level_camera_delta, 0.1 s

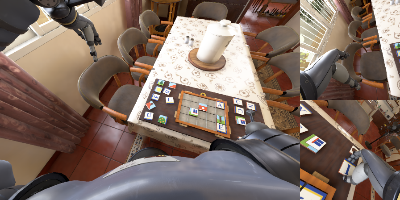R 542 606 101, 0 100 0, 97 0 -25, 51, tips 15 14 124, 24 79 125, 6 79 125, -10 41 57, -21 40 52. L -216 232 388, 0 100 0, 18 0 -98, 96, tips 15 12 123, 21 -106 124, 4 -106 125, -13 -107 122, -28 -104 102. Base. Camera 653, 0 84 54, 100 0 0

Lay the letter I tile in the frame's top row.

R482492528500483499485t501509499i500495499m500495499r499501499l500501499 L500500500 B500500500
